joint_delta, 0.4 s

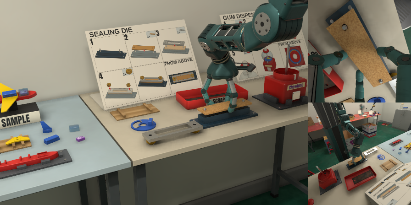R joints 22 20 60 -39 -68 -105, 446 -221 50, -3 1 -100, -4 100 1, 61, tips 0 -36 151, 42 24 153, -28 16 150. Torso joints 835. Base. Camera -125 799 517, 60 -71 -37, -77 -64 -4

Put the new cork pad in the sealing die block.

R500502488497508507485t500502499i483490497m502499500 B500500500
